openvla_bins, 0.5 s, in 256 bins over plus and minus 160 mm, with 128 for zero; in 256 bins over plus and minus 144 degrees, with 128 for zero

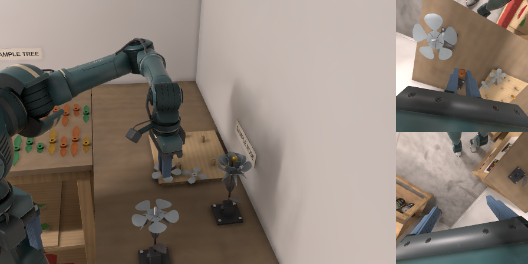R -300 210 659, -6 83 55, 47 -46 75, 110. L -83 93 1050, -6 82 56, -38 -54 75, 17. Base. Camera 1800, 6 -83 -55

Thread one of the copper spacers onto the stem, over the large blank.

128 128 128 128 128 128 255 117 162 74 128 128 128 21 128 128 128
